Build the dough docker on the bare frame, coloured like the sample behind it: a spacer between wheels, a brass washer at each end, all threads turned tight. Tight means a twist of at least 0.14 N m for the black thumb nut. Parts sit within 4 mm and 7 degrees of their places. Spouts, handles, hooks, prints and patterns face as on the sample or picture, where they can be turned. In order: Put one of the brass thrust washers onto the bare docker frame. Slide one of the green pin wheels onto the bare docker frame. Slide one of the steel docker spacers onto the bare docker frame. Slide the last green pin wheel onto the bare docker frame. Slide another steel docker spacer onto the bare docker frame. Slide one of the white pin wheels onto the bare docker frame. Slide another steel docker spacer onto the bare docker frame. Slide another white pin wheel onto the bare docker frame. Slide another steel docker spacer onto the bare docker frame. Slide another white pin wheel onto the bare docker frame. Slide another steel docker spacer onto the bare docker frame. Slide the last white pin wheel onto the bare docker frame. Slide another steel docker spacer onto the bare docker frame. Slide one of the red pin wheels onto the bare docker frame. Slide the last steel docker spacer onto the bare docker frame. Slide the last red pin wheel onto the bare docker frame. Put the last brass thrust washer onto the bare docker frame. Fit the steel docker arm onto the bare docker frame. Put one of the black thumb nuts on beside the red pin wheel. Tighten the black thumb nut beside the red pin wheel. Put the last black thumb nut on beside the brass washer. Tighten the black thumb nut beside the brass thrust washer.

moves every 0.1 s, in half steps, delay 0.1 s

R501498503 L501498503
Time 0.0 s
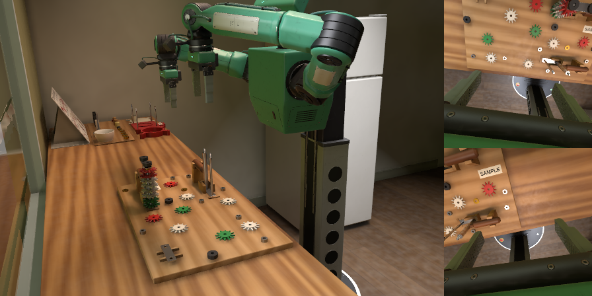C517 R449574621501600500468500595110e441525713 L485552527501600499467501595110e564513483

B500496500
B501487500
B502473500
B503460500
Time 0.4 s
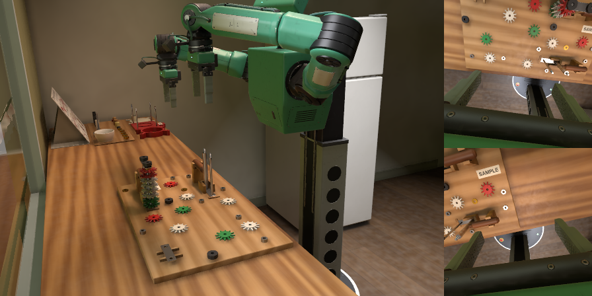C517 R447574624501600501468499595110e439525718 L484553530501600500467500595110e562513488

B503449501
B503441501
B504436500
B504435500
